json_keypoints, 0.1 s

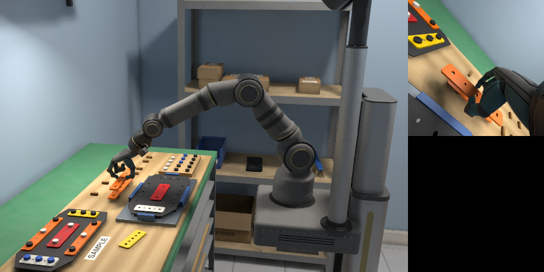R 615 87 69, 1 0 -100, 100 -1 1, 14, tips 14 21 91, 14 57 92, 5 38 53. Base. Camera 155 1283 608, 15 -94 -30, -99 -16 1
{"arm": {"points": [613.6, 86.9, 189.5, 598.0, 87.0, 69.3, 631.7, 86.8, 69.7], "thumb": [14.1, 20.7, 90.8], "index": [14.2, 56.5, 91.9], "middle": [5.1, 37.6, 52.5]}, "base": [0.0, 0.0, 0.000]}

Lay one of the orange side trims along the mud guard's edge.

{"arm": {"points": [565.6, 98.9, 187.1, 555.9, 98.9, 67.1, 575.9, 98.8, 67.2], "thumb": [14.1, 27.5, 87.9], "index": [15.5, 48.4, 88.7], "middle": [5.1, 37.6, 52.4]}, "base": [0.0, -0.2, 0.000]}
